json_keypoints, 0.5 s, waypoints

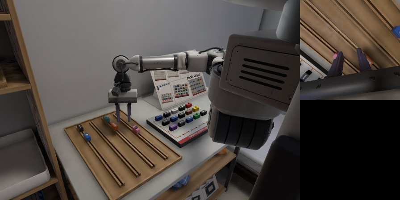R 674 22 104, -17 11 -98, 55 83 0, 32. Base. Camera 96 345 522, 70 -56 -45, -61 -79 2
{"arm": {"points": [694.0, 8.0, 221.2, 659.7, 0.1, 103.6, 688.3, 43.3, 103.8]}, "base": [0.0, 0.0, 0.000]}

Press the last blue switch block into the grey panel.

{"arm": {"points": [768.3, 155.9, 187.4, 743.9, 130.2, 69.8, 743.8, 182.0, 69.9]}, "base": [-0.2, -0.2, 0.000]}
